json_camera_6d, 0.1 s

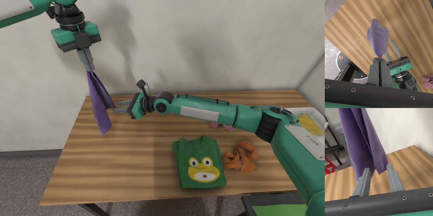R -186 -4 666, -93 8 36, 20 -70 68, 32. L -238 -136 504, 1 70 72, 73 -50 47, 2. Base. Head -3 46. Camera 1432, 0 -69 -72
{"right": {"position": [-0.186, -0.004, 0.666], "rotation": [-0.308, -0.708, -0.636, 0.205, -0.702, 0.682], "gripper": 0.032}, "left": {"position": [-0.238, -0.136, 0.504], "rotation": [-0.687, -0.515, 0.513, 0.727, -0.496, 0.475], "gripper": 0.002}, "base": [0.000, 0.000, 0.000], "head": [-0.053, 0.798]}

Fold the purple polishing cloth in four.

{"right": {"position": [-0.194, -0.004, 0.670], "rotation": [-0.307, -0.707, -0.637, 0.206, -0.703, 0.681], "gripper": 0.032}, "left": {"position": [-0.238, -0.136, 0.504], "rotation": [-0.688, -0.514, 0.512, 0.726, -0.497, 0.475], "gripper": 0.000}, "base": [0.000, 0.000, 0.000], "head": [-0.054, 0.798]}
